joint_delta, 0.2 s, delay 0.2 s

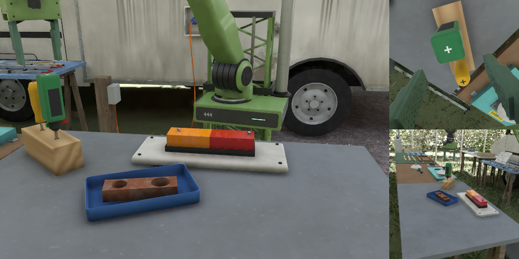R joints 19 30 87 0 63 -83, 826 -271 259, 0 0 -100, 89 -45 0, 72. Torso joints 571. Base. Camera 1455 319 383, -88 -31 -35, -33 95 -1

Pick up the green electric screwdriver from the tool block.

R488515525500460507500 B500500500
